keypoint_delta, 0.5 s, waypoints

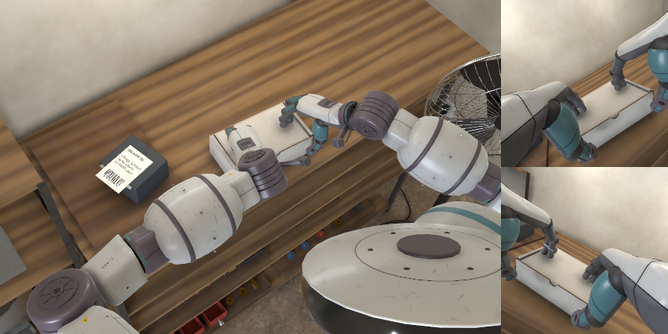R 185 1211 887, -23 97 4, -62 -18 76, 76, tips 21 10 153, 30 105 155, 6 108 154. L 60 1211 806, 5 97 22, 43 18 -89, 76, tips 21 -10 153, 30 -106 155, 6 -106 154. Base. Camera 2158, 4 84 54, 100 -5 0

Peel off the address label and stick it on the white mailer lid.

R462423498504491517538515454t500518500i500483500m500482500 L482436481492499494505504491t500500500i500501500m500500501 B500500500
